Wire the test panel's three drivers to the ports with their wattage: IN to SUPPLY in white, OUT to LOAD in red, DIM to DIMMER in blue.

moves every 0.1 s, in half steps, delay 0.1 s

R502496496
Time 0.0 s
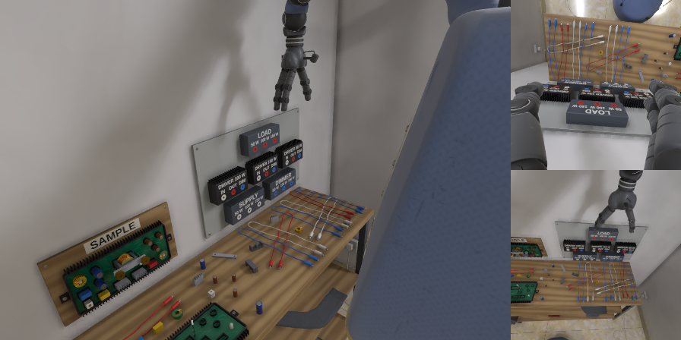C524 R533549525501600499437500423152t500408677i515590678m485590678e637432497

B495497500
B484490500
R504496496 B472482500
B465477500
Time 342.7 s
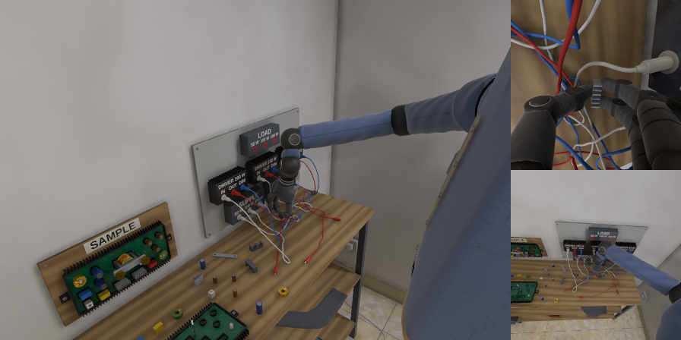C524 R516670530483596523442472576008t500484676i515515678m485514678e635572528

R501510499496500496500e491494503
R501508499496500496500e493498501
R502510496
R502508496496500498500
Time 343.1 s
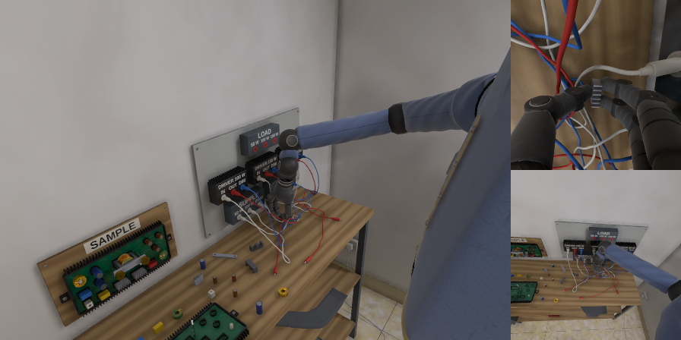C524 R517673530485597520441475577008t500484676i515515678m485514678e633571529

R502510496
R500510497497500497500
R500508497
R500502497
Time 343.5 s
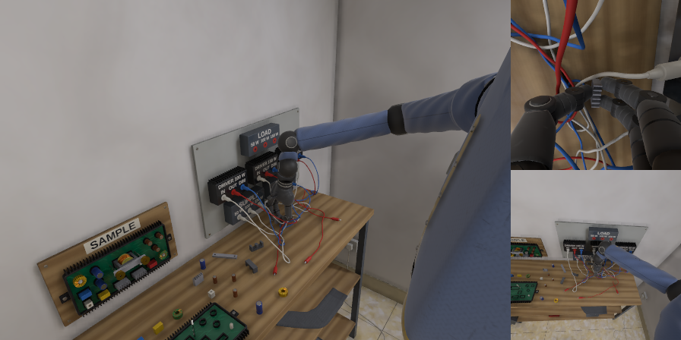C524 R517675530486597518441477577008t500485676i515515678m485514678e633572528

R502500496
R500496497
hold
hold
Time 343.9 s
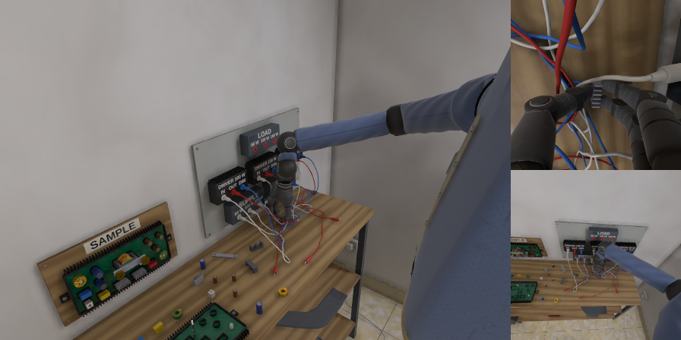C524 R517676530487598518441478578007t500485676i515515678m485514678e632572528

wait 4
R503498497
R503500497
R500500497
hold
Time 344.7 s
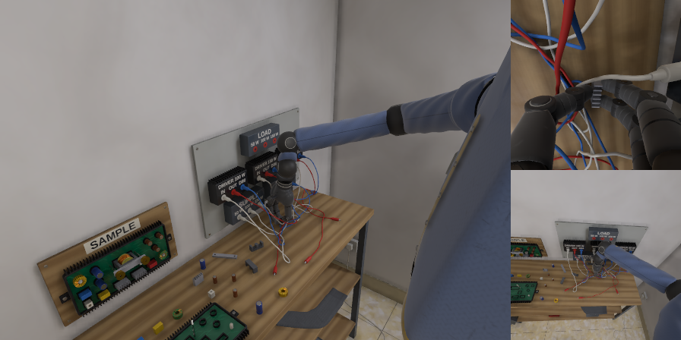C524 R517676530487598518441478578007t500485676i515515678m485514678e632572528

R500500497
hold
hold
hold
hold
R500496497
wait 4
R500498497t500503498i500497498m500497498
R500500497t500497500i500502500m500503500
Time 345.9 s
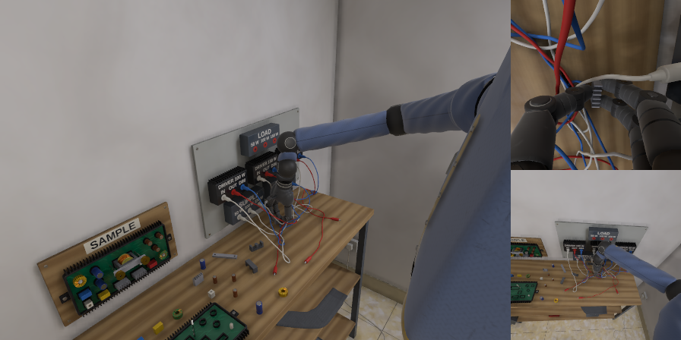C524 R517676530487598518441478578008t500485676i515515678m485514678e632572528

Rt500494500i500505500m500506500
Rt500493501m500506500
Rt500492501i500504500m500505500
Rt500493502i500501500m500502500
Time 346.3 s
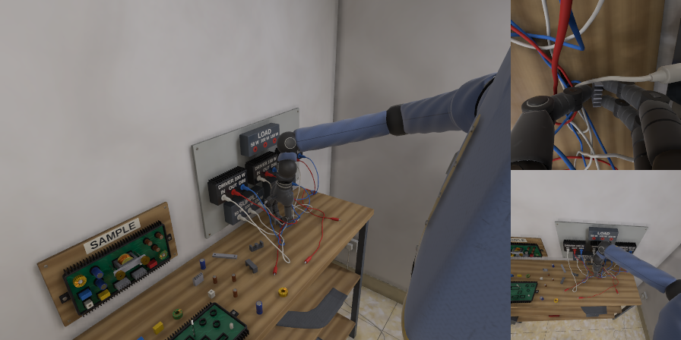C524 R517676530487598518441478578015t500482675i515520678m485520678e632572528

Rt500493502
Rt500493502
Rt500493502
R502498496t500492502
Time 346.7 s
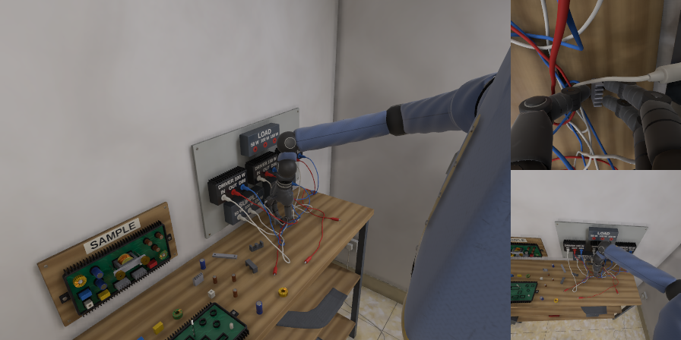C524 R516676530487598518441478578019t500480676i515520678m485521678e632572528

R502496496
R503496497t500493502
R503494497t500494502
R502494496t500501500i500498499m500498499
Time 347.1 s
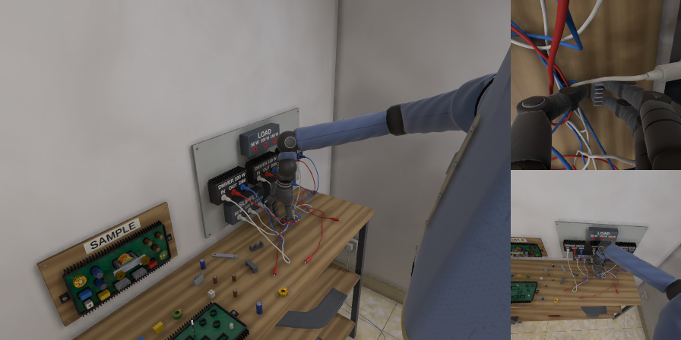C524 R517675530487598518441478578022t500476677i515520678m485521678e632572528

R500496497t500505499i500496499m500496499
Rt500509497i500494498m500494498
hold
Rt500503499
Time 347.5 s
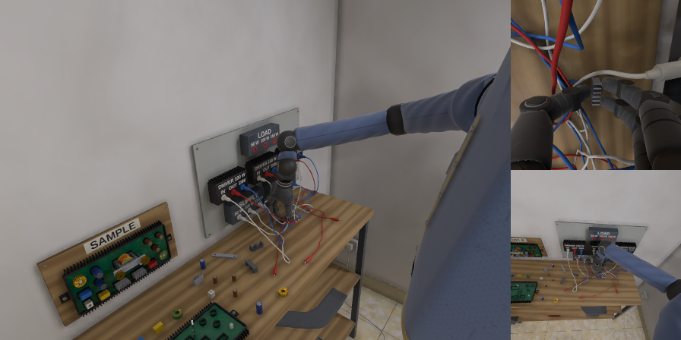C524 R517675530487598518441478578012t500482675i515516677m485517677e632572528

Rt500497501i500502501m500501501
Rt500495502i500503502m500503502
Rt500495502i500504502m500504502
Rt500494502i500506501m500505501
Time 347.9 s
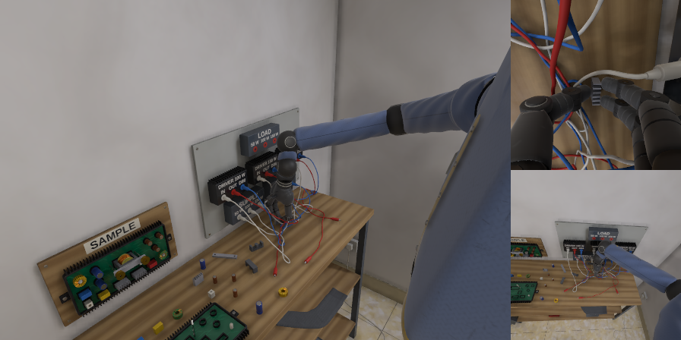C524 R517675530487598518441478578016t500480676i515518678m485519678e632572528

Rt500494501i500506500m500506500
Ri500505500
Rt500495500
hold
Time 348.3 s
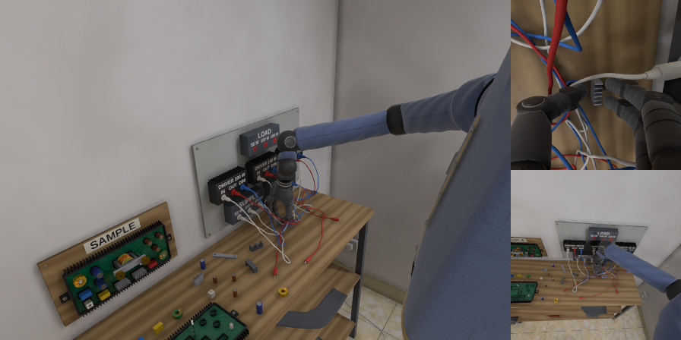C524 R517675530487598518441478578026t500475676i515524678m485524678e632572528

Rt500496500
hold
hold
Rt500498501
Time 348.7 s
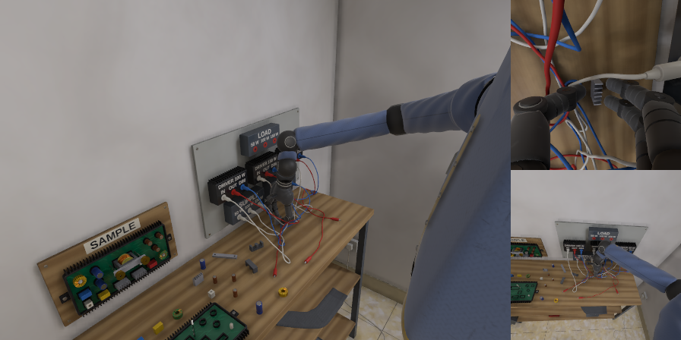C524 R517675530487598518441478578029t500473676i515524678m485524678e632572528

hold
Rt500499501
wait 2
R500484497505500506500
R500470497511500509500t500499501
R503466494514500509500
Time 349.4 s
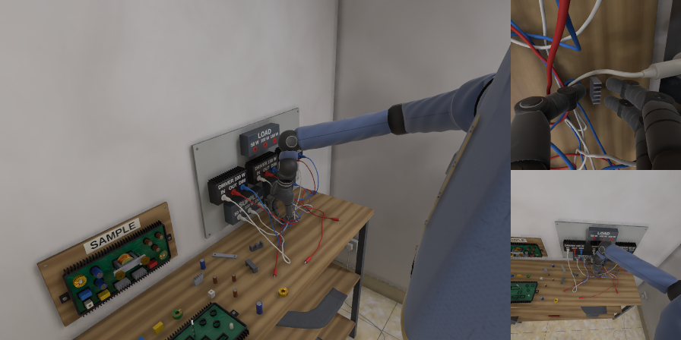C524 R517673530484597520442475577029t500473677i515524678m485524678e634572528

R503466494514500509500
R503466494512500510500t500501499
R502466493512500510500
R503468494511500509500t500501499
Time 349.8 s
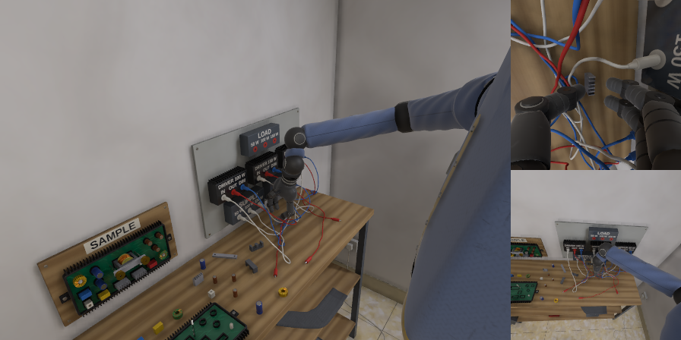C524 R517666529478593529444463574029t500473677i515524678m485524678e639570529

R505468493511500509500
R507468490510500507500
R512468486508500506500
R515472486507500505500
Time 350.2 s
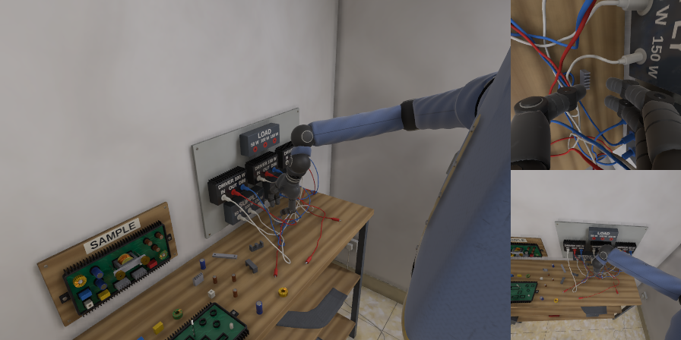C524 R518660528472589536446454571028t500474676i515524678m485524678e644568529

R516478482506500503500
R518482481506500503500
R521486478e523490501
R522488477503500503500e524488499
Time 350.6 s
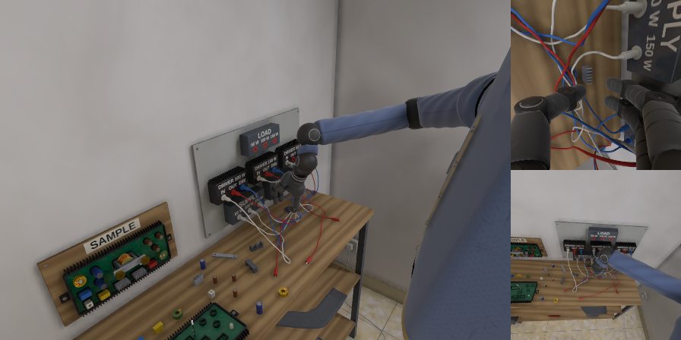C524 R522656525470587540448450569028t500474676i515524678m485524678e648567529

R524488475
R524488475501500501500
R522488477503500500500
R522488477503500500500
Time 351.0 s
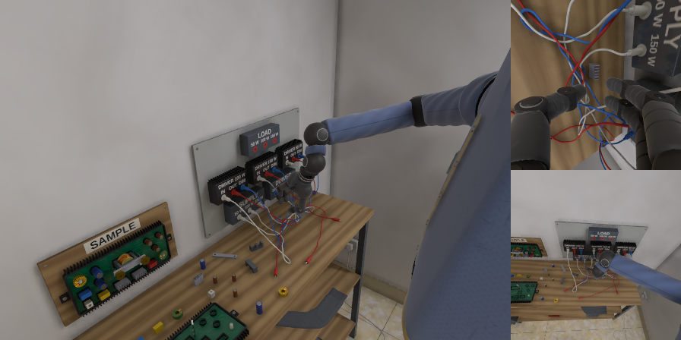C524 R527654521468586541448448568028t500474676i515524678m485524678e652565529

R521488475501498501500
R522488477501498501500
R521490475501496501500
R521490475501494501500
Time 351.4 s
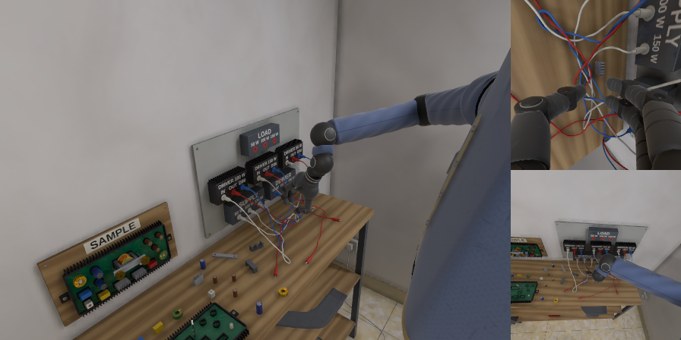C524 R531652516467585542448447567028t500474676i515524678m485524678e655564528

R521490475503494500500
R521490475501494501500
R519490474500494500500
R521488475500492500500
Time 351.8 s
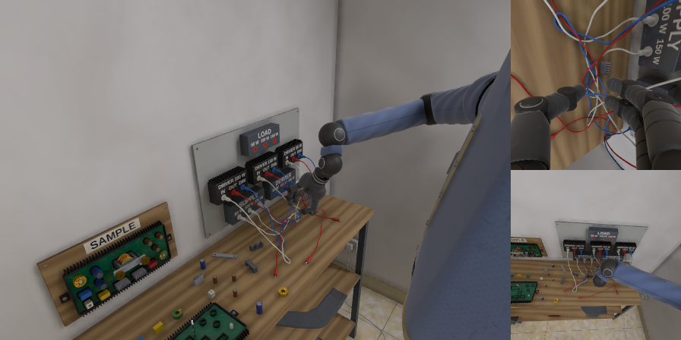C524 R536650511464584541446445564028t500474676i515524678m485524678e660563528

R519490477500492500500
R512494483
hold
R500496497
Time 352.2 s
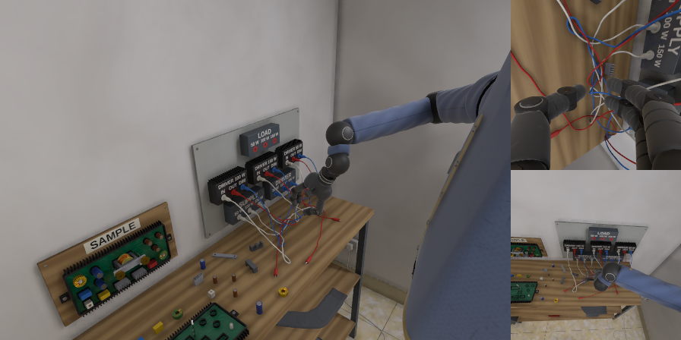C524 R539649508462584540443445561028t500474676i515524678m485524678e665562527

R500496497
hold
Rt500491504i500510503m500509503
Rt500469507i500531506m500531506
Rt500452504i500546503m500546503
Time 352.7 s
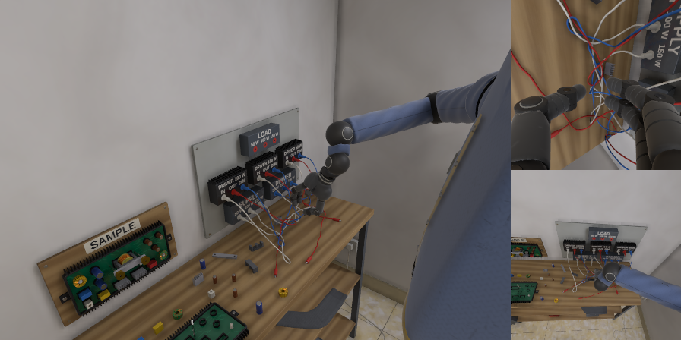C524 R539649508463584540443446561031t500472677i515526679m485526679e665562527

Rt500448497i500554497m500555497
Rt500464494i500539494m500539494
Rt500479495m500522495
hold
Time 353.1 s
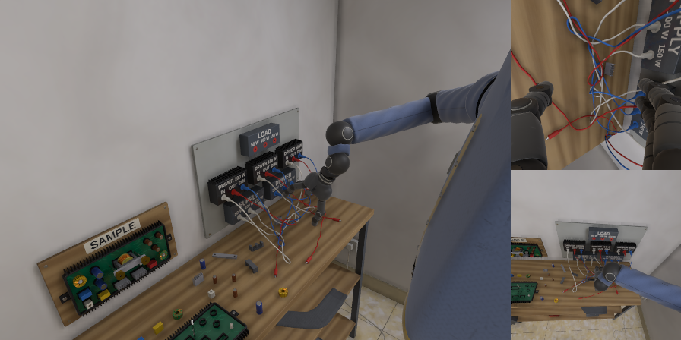C524 R539649508463584540443446561150t500414678i515586680m485586680e665562527

Rt500497499i500503499
R500496494t500504500i500497500m500497500
R500496489501492499500t500512500i500488500m500489500
R501498480500482497500t500511499m500489500
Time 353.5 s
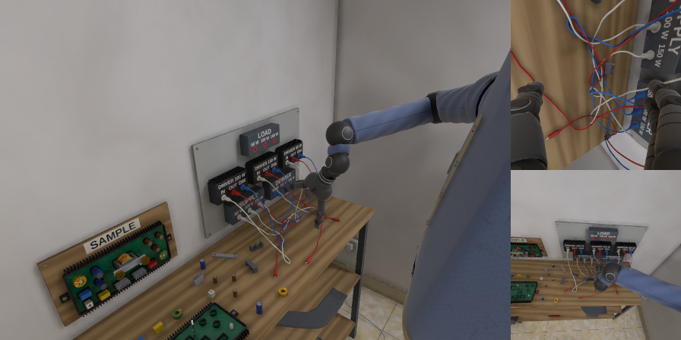C524 R539649508462584539442446561152t500411678i515588678m485588679e666562527

R501498472499472499500t500509499i500490499m500490499
R500498465497462497500t500507499i500490499m500490499e556476489
R502498460497450494500t500506500i500489500m500489500
R500498459497442494500t500506500i500488500m500488500
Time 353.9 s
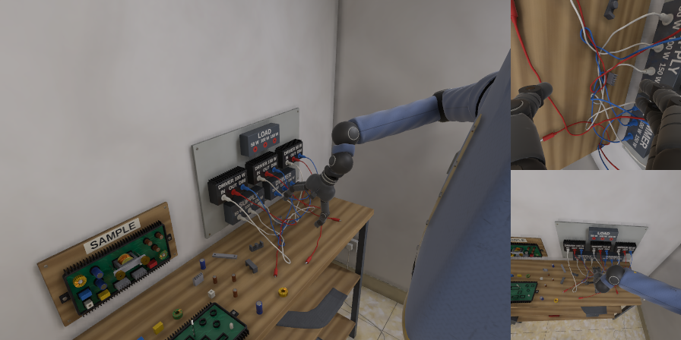C524 R539649502457585529428448546126t500424677i515572678m485573678e674558525

R499500460497440494500t500507500i500488500m500488500
R500502462499438493500t500507500i500488500m500489500
R499502463499436493500t500508500i500488500m500488500
R497500465500436494500t500508500i500488500m500488500
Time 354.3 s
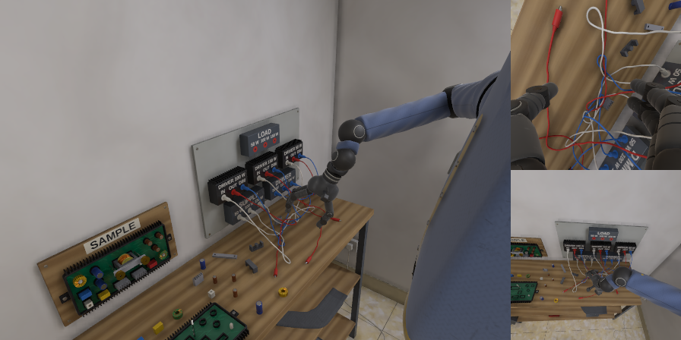C524 R539650494453588511413452515106t500431677i515560678m485560678e679556524

R498500466502436493500t500509499i500488496m500488498
R498502466502436493500t500509500i500488491m500488492
R498504466502436493500t500510500i500487485m500488487e471498510
R498504469505438493500t500510500i500488486m500488484
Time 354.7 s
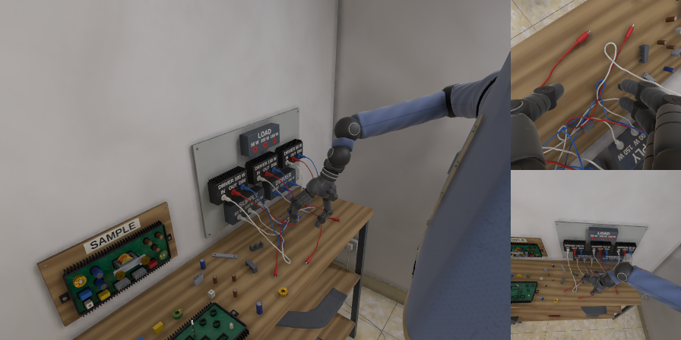C524 R539651486457590490415456472081t500441676i515544674m485545676e677556525

R497502470506438495500t500510496i500489491m500489489
R497504470505438493500t500512489i500490496m500490494
R497504470506438495500t500512485i500490499m500490499
R495502472507438496500t500512486i500487500m500488500
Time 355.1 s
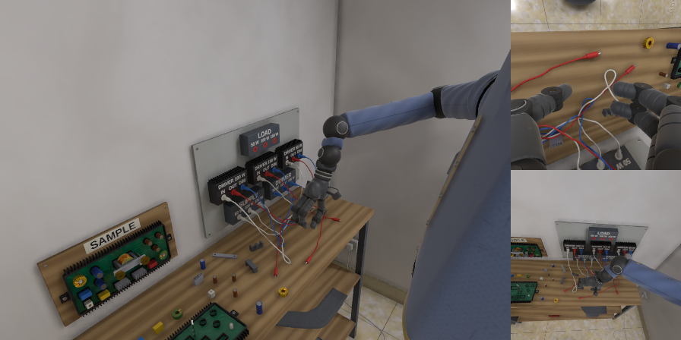C524 R538653479471592474439462430049t500457670i515528660m485529660e664558528

R497504470507436496500t500510492i500495500m500489500
R497506470507436496500t500508497i500495500m500495500e426506511
R495506472509436497500t500506499i500497500m500496500e426500511
R497504473510438499500t500505500e430506507
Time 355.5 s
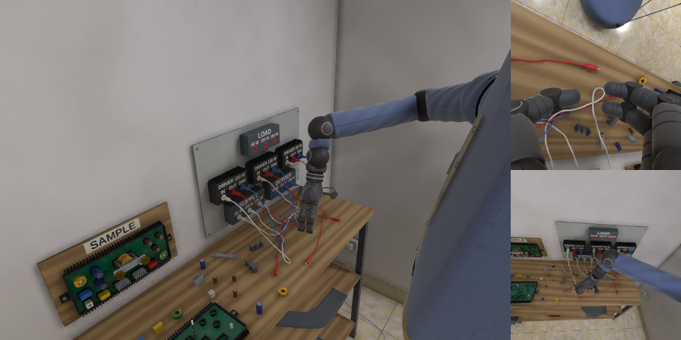C524 R538654473486594469478466408027t500470659i515520660m485519660e649560531

R500506473510438499500t500507500e430508504
R498506474508438500500t500507500e430500504
R495506474507436502500t500506500e426474509
R497508476507436502500t500505500e422444513
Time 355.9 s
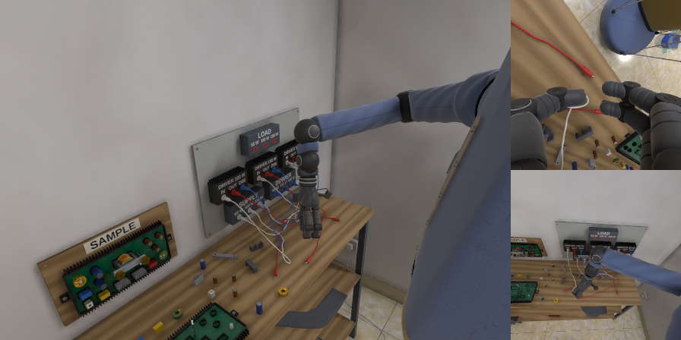C524 R538656469498596471517472406018t500476659i515517660m485517660e638560531

R498508477507438502500t500501499i500498499m500499499e422426513
R499508482507442502500t500502500i500500499m500501500e426424509
R499506487506450503500e436426505
R500506492503458503500i500501500m500501500e455450501
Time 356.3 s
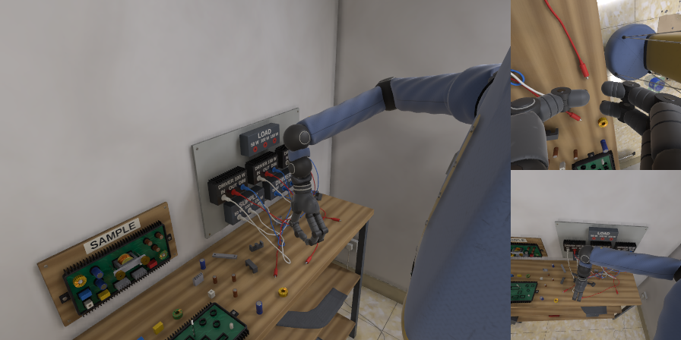C524 R538659465508597477559477423014t500480658i515516660m485516660e620547534

R502506493503470503500t500501500e472474499
R502504496501480501500e483482499
hold
R499498496500498500500
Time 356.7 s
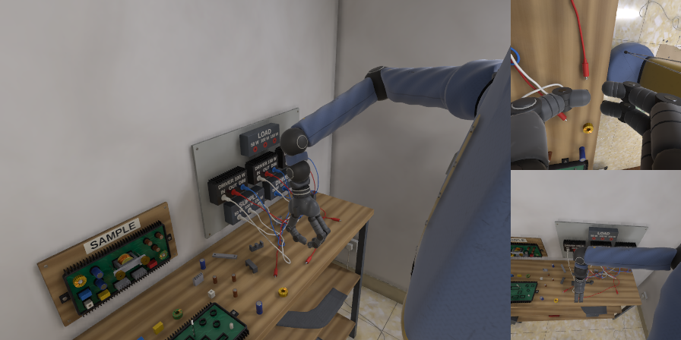C524 R538660464511598481576479439013t500481659i515517660m485517660e612538534

hold
hold
R503508503
R505520509500498500500
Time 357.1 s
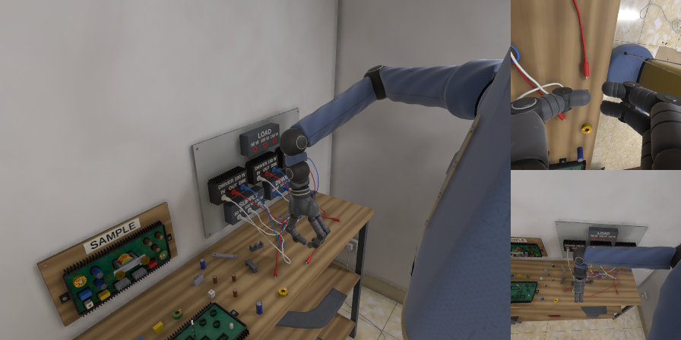C524 R538661464512598481577479440013t500481659i515517660m485517660e612538534

R507532513500496500500
R506540516501494501500
R508550517501492501500
R508556514500492500500e500524497
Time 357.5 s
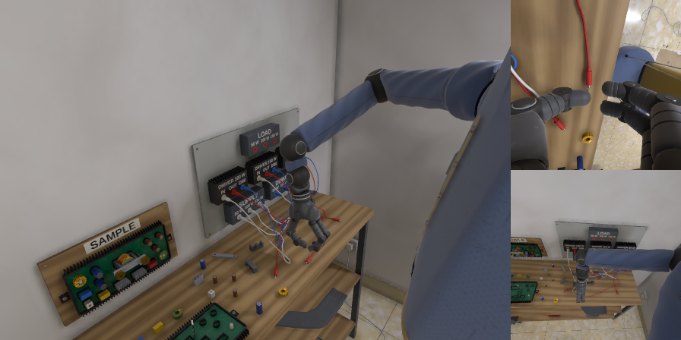C524 R539667467512598481579479442013t500481659i515517660m485517660e613542534

R504550510
R503540503
R503528500
R500518500
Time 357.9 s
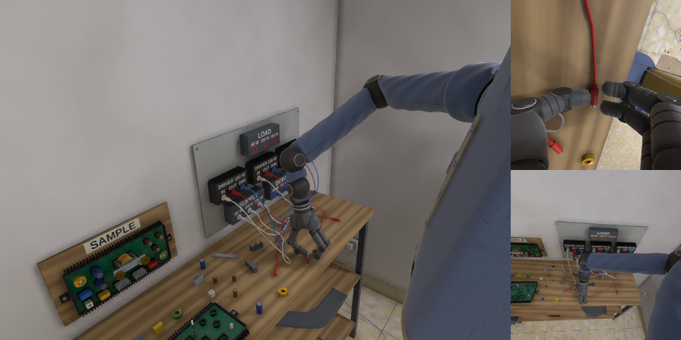C524 R540679469513597481581479445013t500481659i515517660m485517660e612547533

R501508499
hold
hold
hold
